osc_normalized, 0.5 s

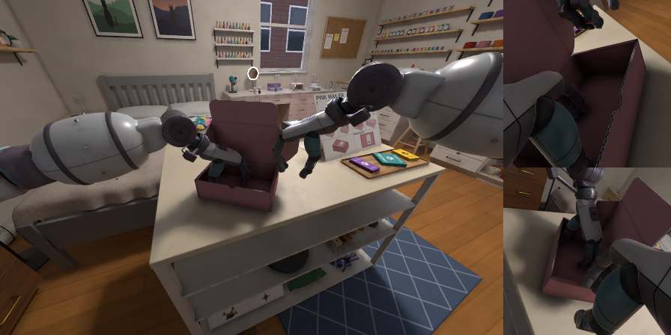R 693 -109 927, 1 2 -100, 53 85 2, 40, tips 22 28 153, 30 88 154, 6 88 154. L 748 83 824, 2 -3 -100, -50 87 -4, 85, tips 17 -3 153, 30 -109 154, 6 -110 154. Base. Head 1 32. Camera 287 2 1184, 85 2 -53, 2 -100 0

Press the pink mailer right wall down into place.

[0.118, 0.246, -0.151, -0.030, 0.018, 0.449, 0.33, 0.000, 0.000, 0.000, 0.000, 0.000, 0.000, 0.000, 0.000, 0.000, 0.000, 0.000, 0.000, 0.000, 0.000, 0.000, -0.41, 0.021, -0.016, 0.003, 0.000, 0.000, 0.000, 0.000, 0.000, 0.000, 0.000, 0.000, 0.000, 0.000, 0.000]
